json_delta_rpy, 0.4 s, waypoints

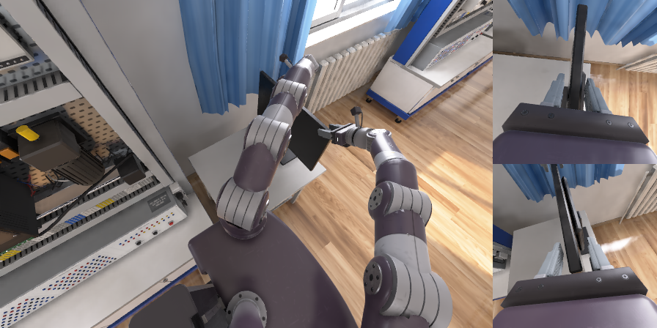R 558 312 392, 9 80 -59, 99 -12 0, 48. L 557 619 400, 4 58 -81, 100 -8 -1, 40. Camera -17 60 1016, 29 42 -86, 83 -56 0

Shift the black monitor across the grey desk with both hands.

{"right": {"position": {"x": -0.4, "y": -1.7, "z": -3.5}, "rotation": {"roll": 0.1, "pitch": -0.3, "yaw": -1.7}, "grip": 0.65}, "left": {"position": {"x": -1.1, "y": -2.3, "z": -4.0}, "rotation": {"roll": 0.4, "pitch": -0.2, "yaw": -1.2}, "grip": 0.65}}
